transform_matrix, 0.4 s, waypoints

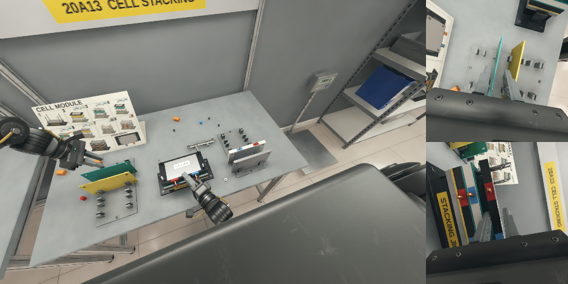R 411 -10 977, 92 40 -3, 3 0 100, 24. L 587 313 1021, -1 -43 -90, -100 2 0, 25. Base. Camera 121 -26 1601, 55 -21 -81, -35 -94 0
right matrix: -0.398 0.029 0.917 0.411 0.918 0.004 0.398 -0.010 0.008 1.000 -0.029 0.977; gripper: 0.024
left matrix: -0.019 -1.000 -0.009 0.587 -0.902 0.021 -0.430 0.313 0.430 0.001 -0.903 1.021; gripper: 0.025
base: 0.000 0.000 0.000

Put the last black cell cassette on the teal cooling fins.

right matrix: -0.398 0.021 0.917 0.377 0.917 0.003 0.398 -0.017 0.006 1.000 -0.021 0.980; gripper: 0.023
left matrix: -0.020 -1.000 -0.006 0.586 -0.905 0.021 -0.424 0.321 0.424 -0.003 -0.905 1.009
